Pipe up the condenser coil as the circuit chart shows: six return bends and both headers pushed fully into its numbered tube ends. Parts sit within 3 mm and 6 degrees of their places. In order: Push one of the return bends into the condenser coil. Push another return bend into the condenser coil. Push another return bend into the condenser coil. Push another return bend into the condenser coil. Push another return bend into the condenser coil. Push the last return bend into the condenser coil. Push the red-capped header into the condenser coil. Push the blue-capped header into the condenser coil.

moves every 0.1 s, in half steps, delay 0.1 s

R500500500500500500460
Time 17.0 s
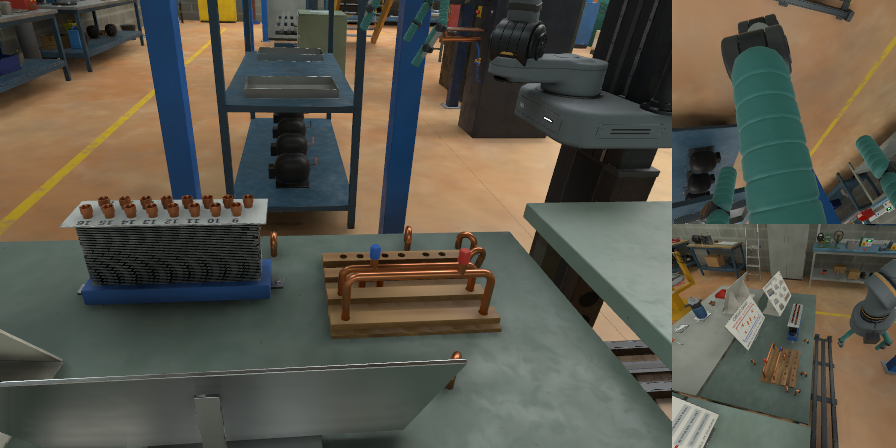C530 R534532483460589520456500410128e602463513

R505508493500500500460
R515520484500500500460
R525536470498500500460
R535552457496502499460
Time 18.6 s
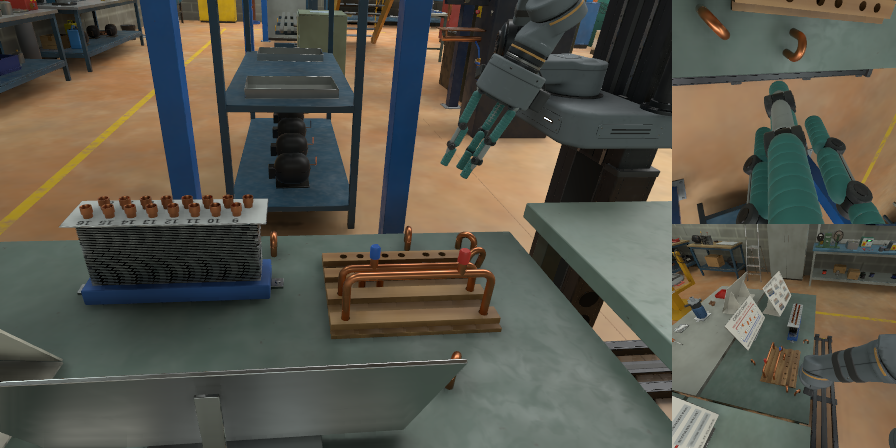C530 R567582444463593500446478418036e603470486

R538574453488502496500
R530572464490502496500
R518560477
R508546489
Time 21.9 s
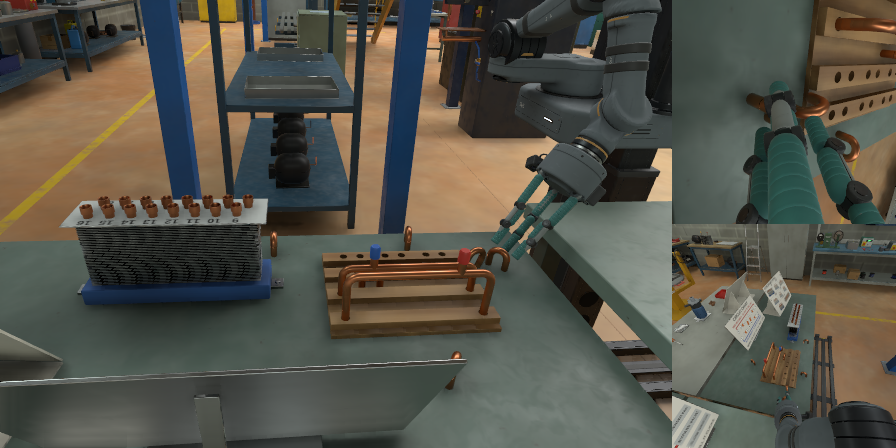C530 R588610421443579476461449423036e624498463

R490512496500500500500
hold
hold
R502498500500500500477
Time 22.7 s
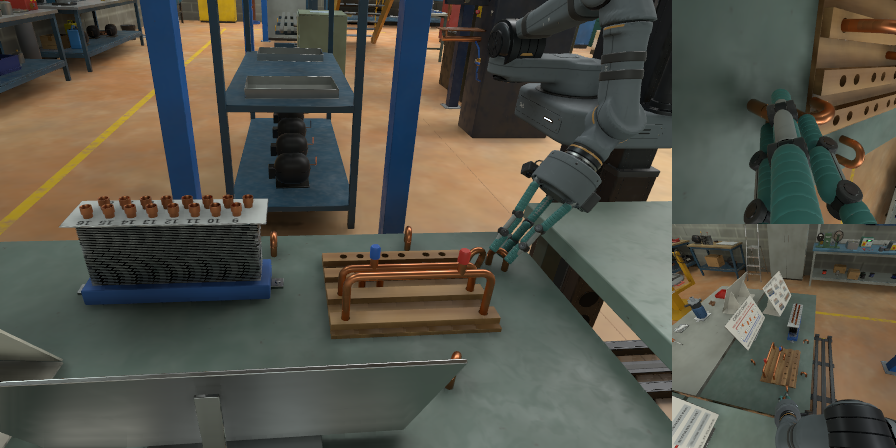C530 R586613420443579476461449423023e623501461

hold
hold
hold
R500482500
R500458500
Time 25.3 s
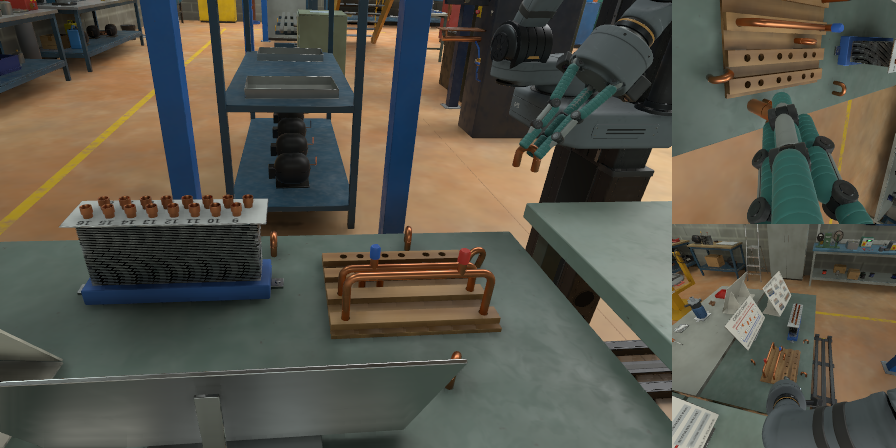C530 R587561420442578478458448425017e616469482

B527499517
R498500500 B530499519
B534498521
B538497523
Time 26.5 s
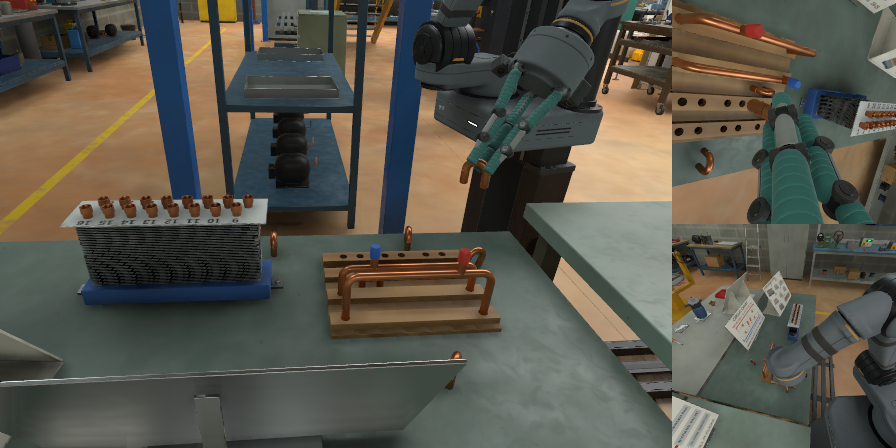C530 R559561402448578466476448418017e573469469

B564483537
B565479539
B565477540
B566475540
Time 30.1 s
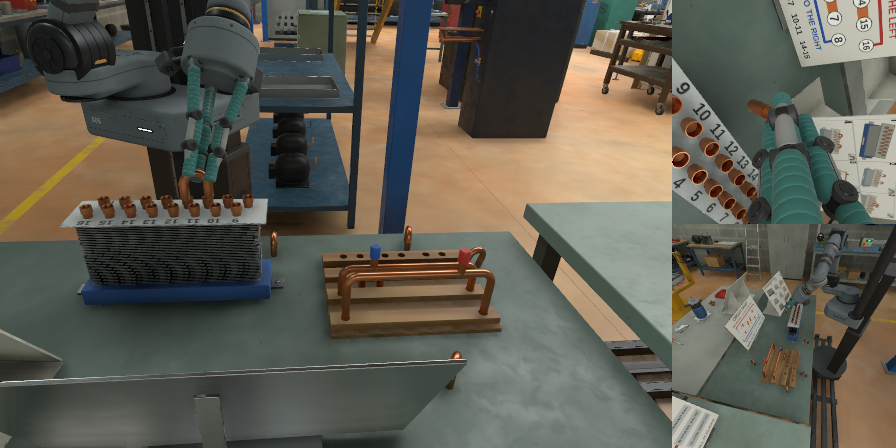C530 R459561388489578439543448426017e420469444

hold
R498502510500504500500
R497504522498508500500
R495506530498514500500
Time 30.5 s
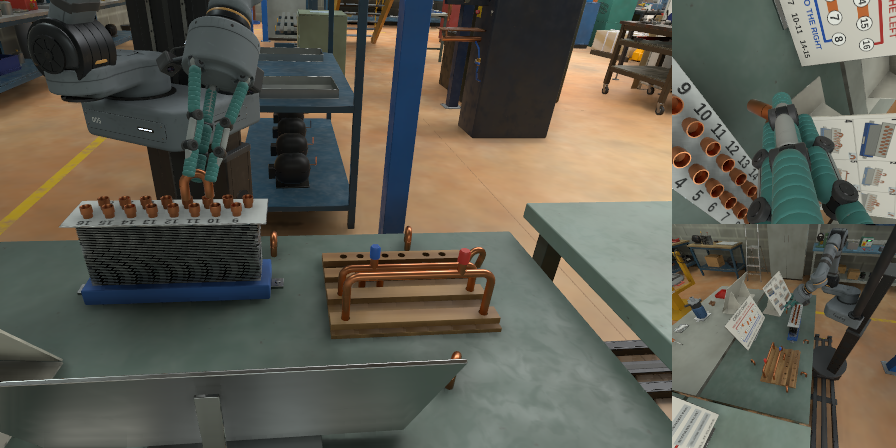C530 R459562388488578439542448425017e421469445

R493506531498518502500
R495508530498520502500
R496512528498520500500
R497516520500514500500
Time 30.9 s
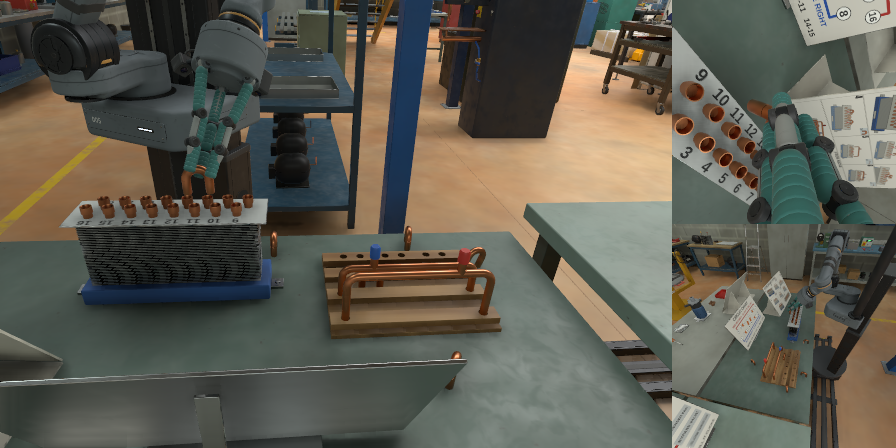C530 R457563395481577439533447422017e425470447

R497518508500508500500
R498512502500504500500
hold
hold
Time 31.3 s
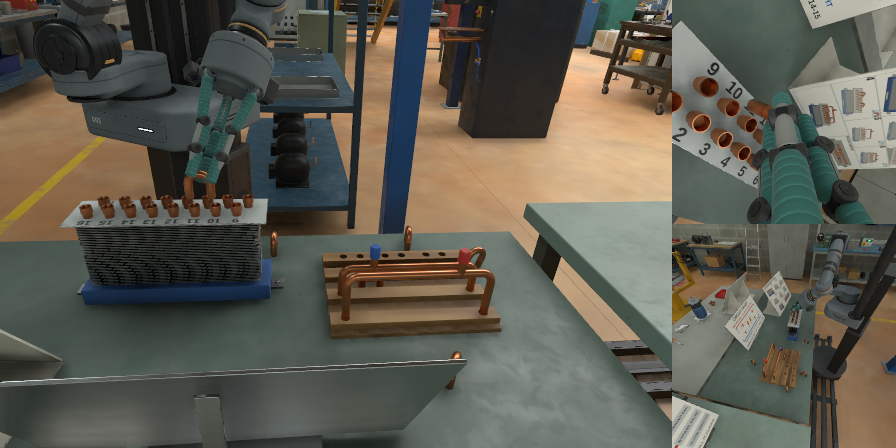C530 R457566398476577441527446420017e429472447

hold
R500502500
R500504502
R501508506
R501510508
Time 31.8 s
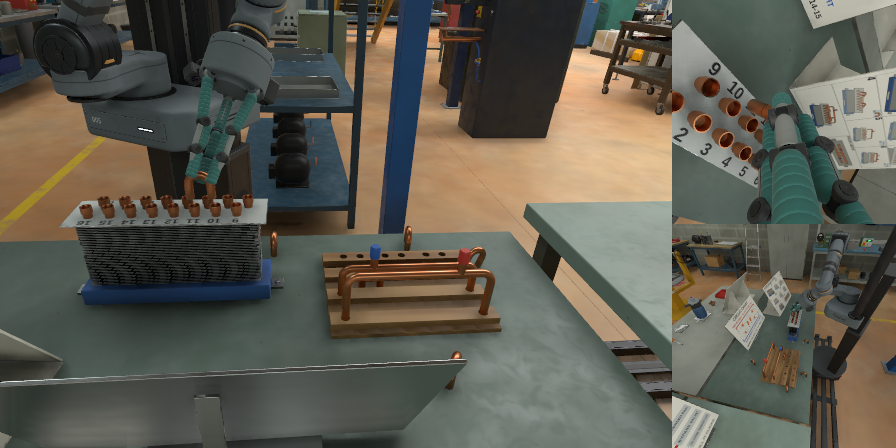C530 R457567398476577441527446420017e429472447

R501510506
R499508506
R499508506502500498500
R499510506
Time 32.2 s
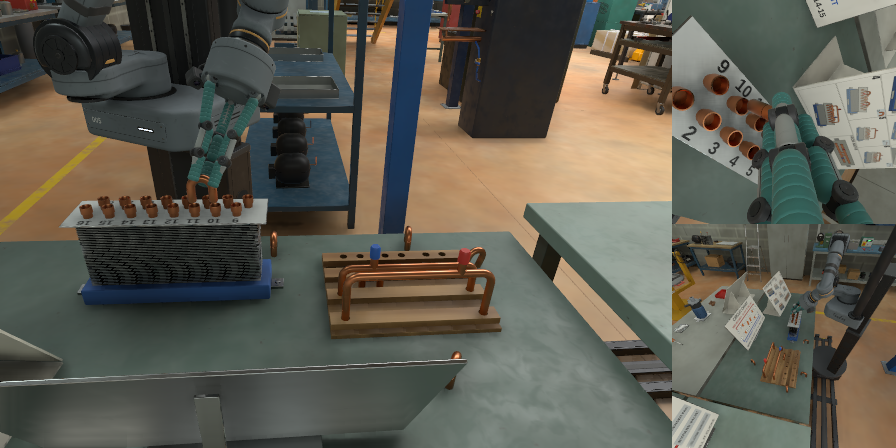C530 R457569399476577441527446420017e431473448

R500510502
R500510500
R500512500
R500512500
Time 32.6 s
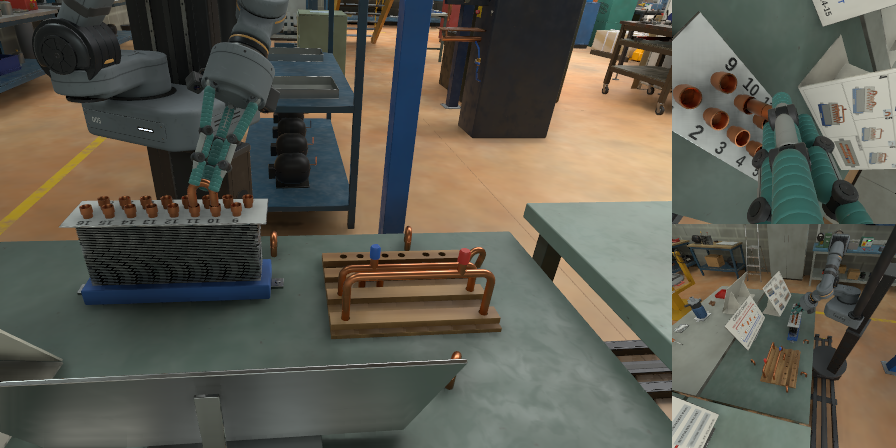C530 R457571400476577441526447419017e431474448

R500510500
R500510500
R500508500
hold
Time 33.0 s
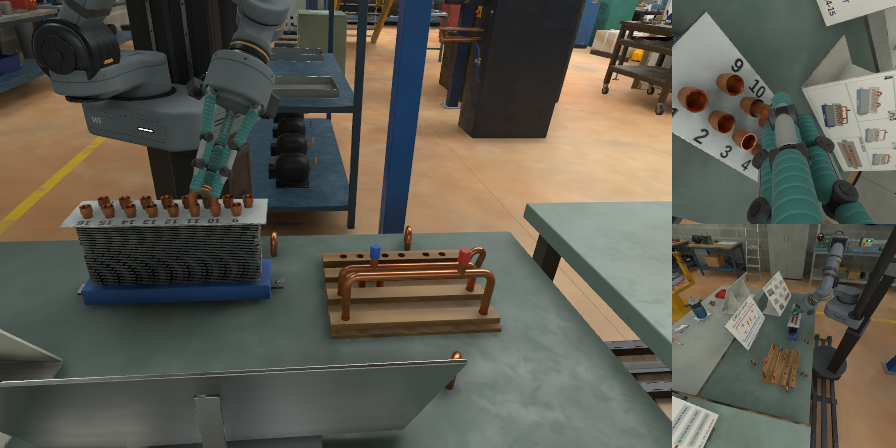C530 R457573400476577441526447420017e433475447

hold
R500500498500500500500
hold
hold
hold
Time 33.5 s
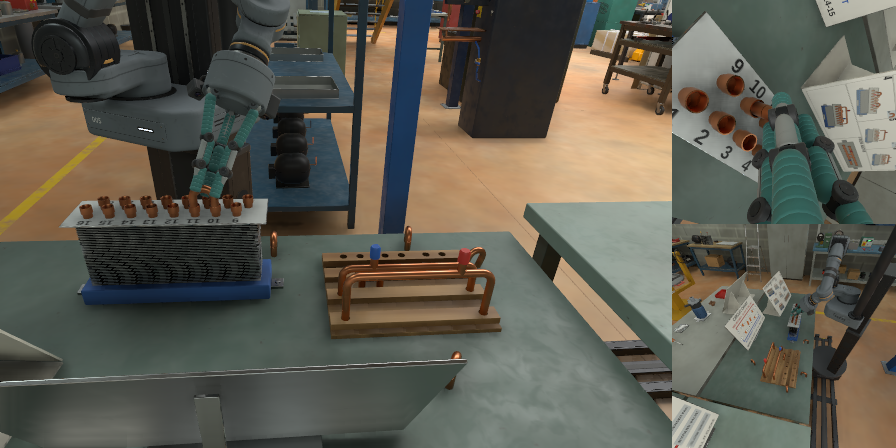C530 R457573400476577441526446420017e433475448

R500500500500500500510
R500500500500500500507
hold
hold
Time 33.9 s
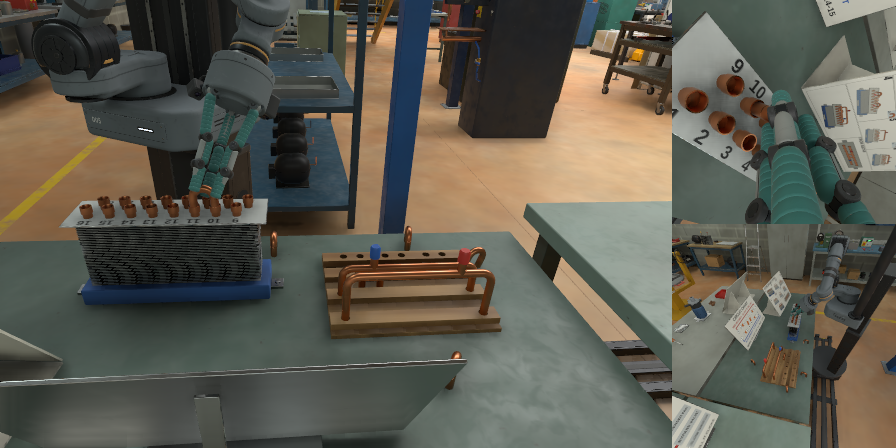C530 R457573400476577441526447420021e433475448

hold
hold
R504490511
R513476522500502500504
R535466524
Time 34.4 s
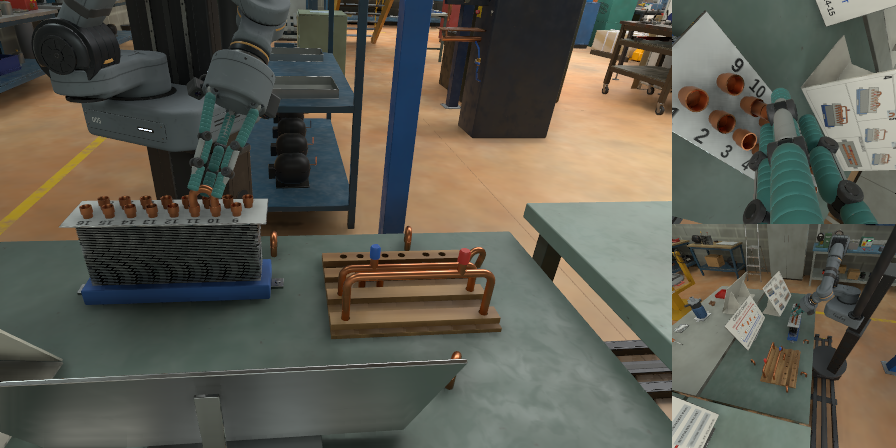C530 R457573401476577441526447420024e432474448

R558468519
R578494508502500498500
R591522498505500495500
R597536491510500489500
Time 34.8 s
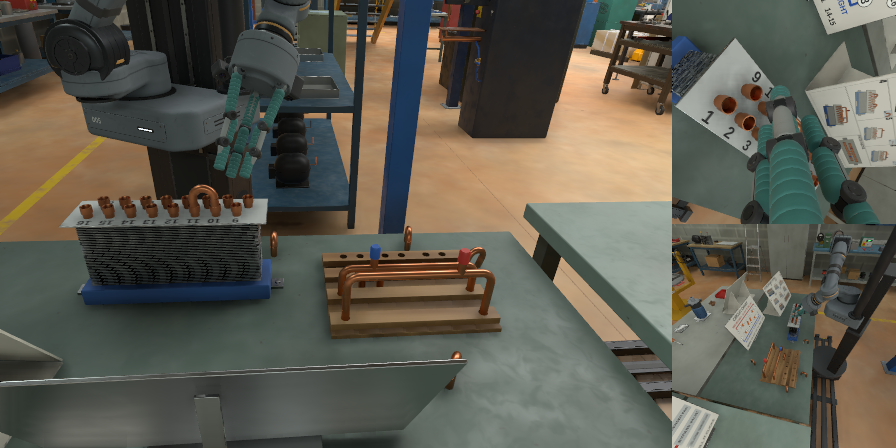C530 R466567405477578442525447419028e438475449

R597538491515502484500
R595538491516502478500
R597538489516500476500
R597542489518500477500
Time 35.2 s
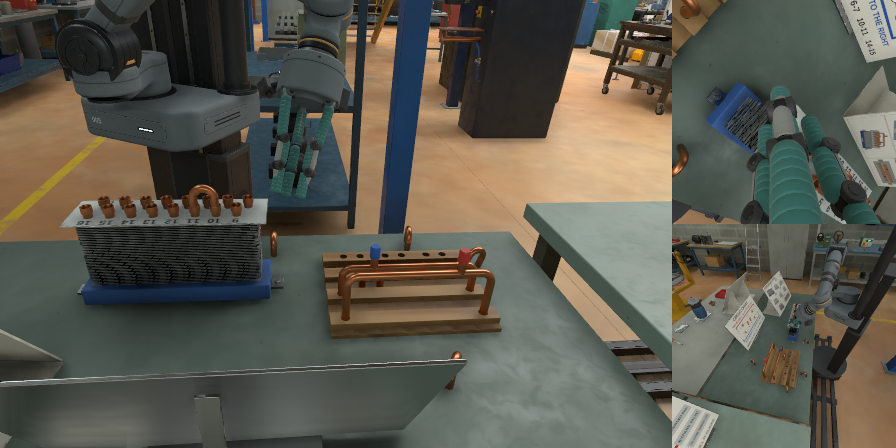C530 R490575404484585450518453414028e451482446

R595546491518500478500
R591552490518502478500
R584558491516502478500
R568562493511500483500
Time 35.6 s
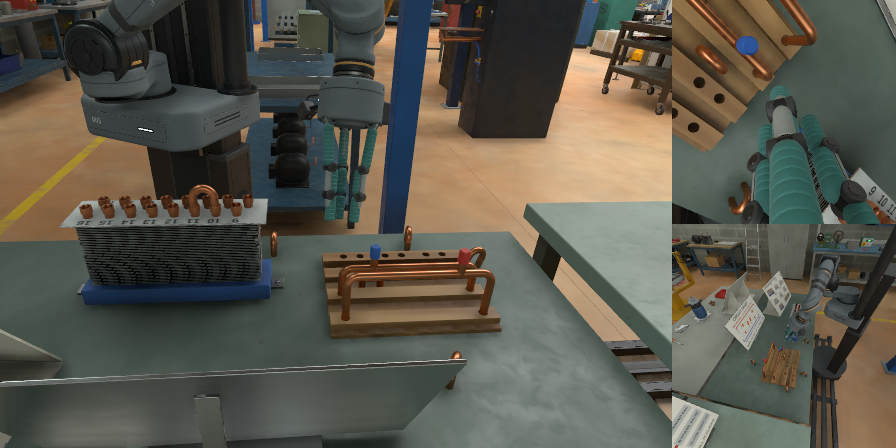C530 R508584403495592461512462408028e461490440

R550562494
R529552496
R508554501
R500552498
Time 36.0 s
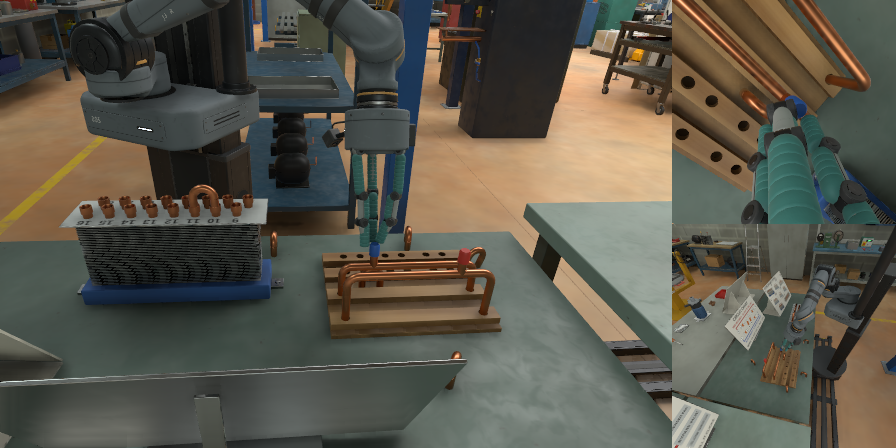C530 R522594401503594466508466406027e469499438

hold
hold
hold
R500500500502500498500
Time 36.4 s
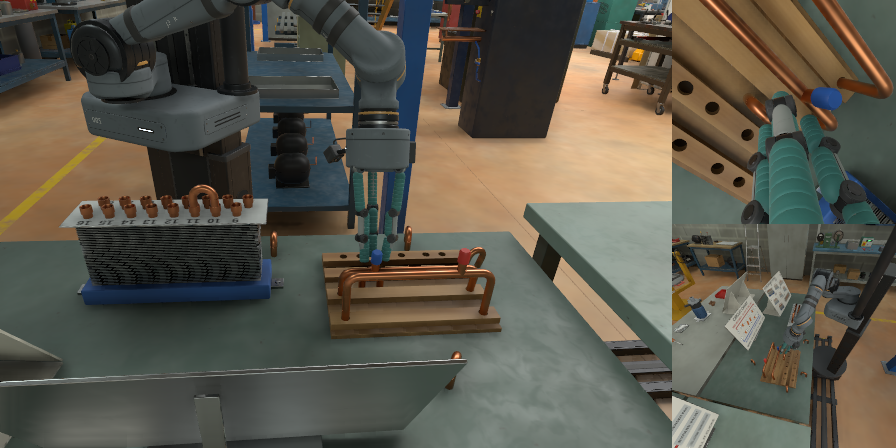C530 R522601401502594467508467406028e470502437

hold
R499510504
R500526512500498500500
R502538512
